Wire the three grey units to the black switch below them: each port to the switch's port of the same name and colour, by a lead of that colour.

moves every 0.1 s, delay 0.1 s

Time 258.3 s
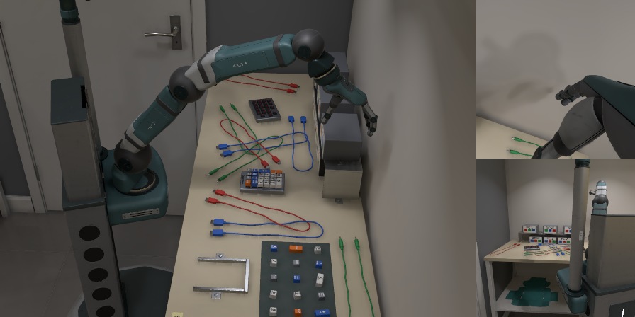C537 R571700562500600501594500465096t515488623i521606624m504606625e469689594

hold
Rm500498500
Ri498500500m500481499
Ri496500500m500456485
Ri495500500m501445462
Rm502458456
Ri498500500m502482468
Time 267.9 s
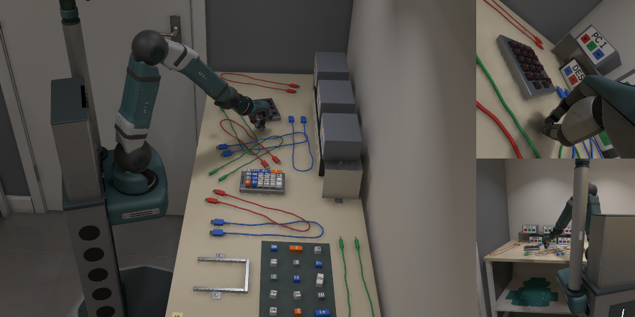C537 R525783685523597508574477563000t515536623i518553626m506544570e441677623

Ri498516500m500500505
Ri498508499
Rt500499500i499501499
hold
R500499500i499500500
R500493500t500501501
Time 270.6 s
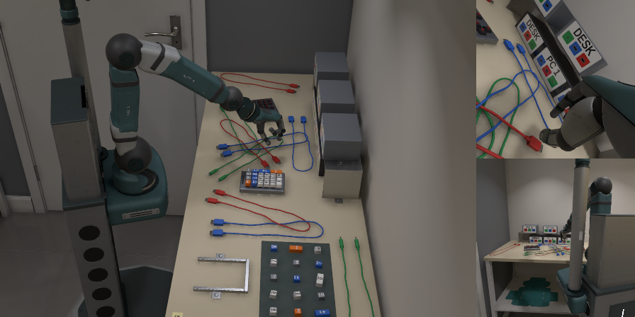C537 R531770639519598494592484537012t515528624i515567626m506544575e423674611

R500498433497515503500
R499499432497515502500
R499499432497515503500
R499499431497515503500
R500499431498515503500
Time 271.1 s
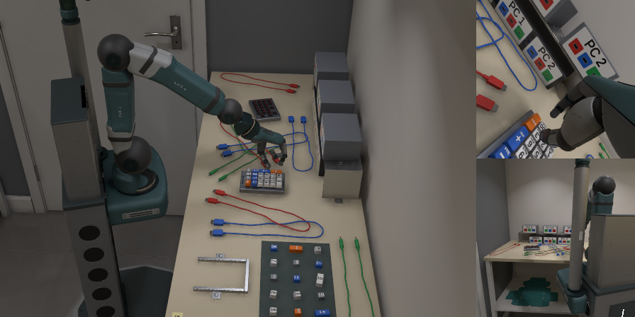C537 R530769610513598487598489515012t515528624i515567626m506544575e420674611

R499499431498515503500
R500498431498515503500
R503499431498514503500
R509499435498512503500
R526499445499508503500
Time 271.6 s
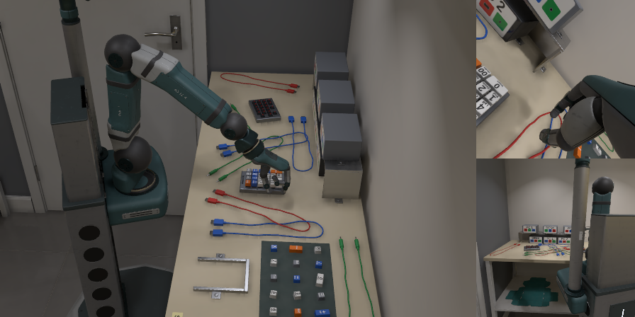C537 R530769577503598483599495489012t515528624i515567626m506544575e427674609

R542499455499504502500
R554500462
R557500467499500501500
R557500469
R556501471
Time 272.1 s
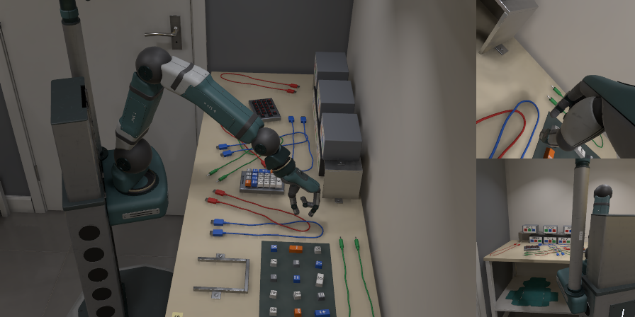C537 R554768554497598482598499482012t515528624i515567626m506544575e455682596

R552503474499500500500
R544506478
R528513486
R513518495
R503513500
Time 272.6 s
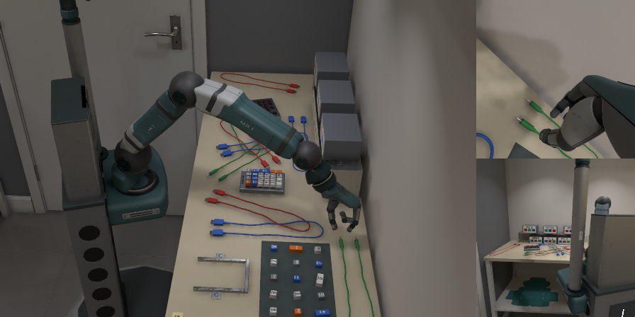C537 R574771543496598482598500482012t515528624i515567626m506544575e470691589

R501506501500500500500
hold
R500500500
R500501500499499500500
R500507502498497500500
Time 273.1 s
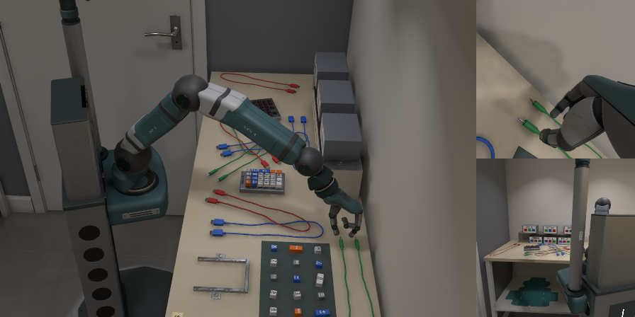C537 R574775543497598481598500482012t515528624i515567626m506544575e471693589

R500514505497495500500
R500517504
R500516502499498501500
R500514501
R500513501
